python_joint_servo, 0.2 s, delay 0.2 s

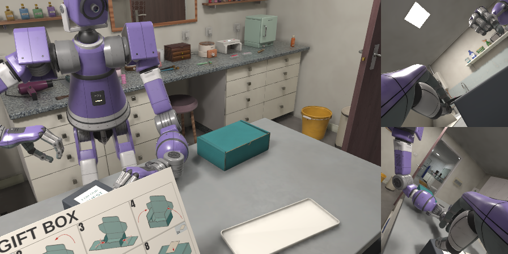R joints 61 65 -39 105 132 -63 -70, 426 -162 1013, 3 50 -87, 5 87 50, 18, tips 15 30 124, 21 63 125, 4 63 125, -12 64 122. L joints 45 12 -19 77 114 -44 -93, 578 -15 918, 45 -74 -50, -26 42 -87, 0, tips 15 -41 124, 21 -56 126, 4 -55 126, -13 -50 122. Torso joints 448. Base. Camera 1288 -43 1467, -85 30 -44, 35 94 -3
right.servo_j([1.065, 1.141, -0.674, 1.839, 2.297, -1.094, -1.219])
right.gripper.move(0.018)
right.move_thumb(0.015, 0.030, 0.124)
right.move_index(0.021, 0.063, 0.125)
right.move_middle(0.004, 0.063, 0.125)
right.move_ring(-0.012, 0.064, 0.122)
left.servo_j([0.781, 0.206, -0.325, 1.340, 1.995, -0.760, -1.623])
left.gripper.move(0.000)
left.move_thumb(0.015, -0.041, 0.124)
left.move_index(0.021, -0.056, 0.126)
left.move_middle(0.004, -0.055, 0.126)
left.move_ring(-0.013, -0.050, 0.122)
torso.move(0.448)
base.move(0.000, 0.000, 0.000)

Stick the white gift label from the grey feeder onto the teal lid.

right.servo_j([1.065, 1.141, -0.675, 1.839, 2.296, -1.094, -1.218])
left.servo_j([0.781, 0.205, -0.325, 1.339, 1.995, -0.761, -1.624])
left.move_thumb(0.016, -0.054, 0.120)
left.move_index(0.020, -0.046, 0.122)
left.move_middle(0.004, -0.050, 0.124)
left.move_ring(-0.013, -0.049, 0.122)
